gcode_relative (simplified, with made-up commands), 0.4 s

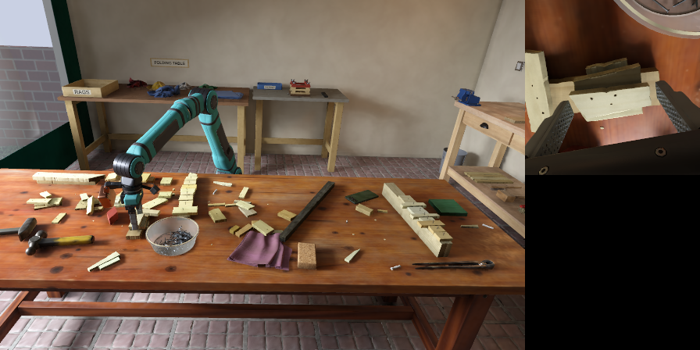R 826 -278 823, 0 0 -100, 99 17 0, 95. Base. Camera 1891 183 1543, -90 1 -44, 0 100 4

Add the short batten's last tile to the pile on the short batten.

G91 G1 X-1.8 Y0.4 Z17.4
